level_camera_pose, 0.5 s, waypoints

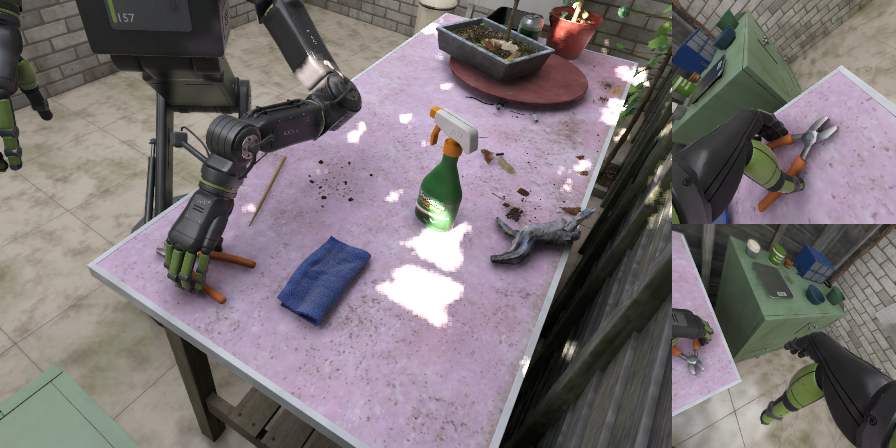R -398 367 534, 0 100 0, 6 0 -100, 96, tips 15 -12 123, 21 106 124, 4 106 125, -13 107 122, -28 104 102. L -199 595 511, 0 100 -1, 50 1 87, 69, tips 15 1 124, 21 -81 125, 4 -83 125, -12 -89 122, -28 -90 109. Camera 609, 4 69 72, 100 -6 0
R401592383500600500506500400096t500500500i500500500m500500500r500500500l500500500 L450649378500600499550501587069t500500500i500500500m500500500r500500500l500500500

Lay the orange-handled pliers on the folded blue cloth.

L451649378500600500550500587021t502463497i499517498m500508499r500505500l500501500
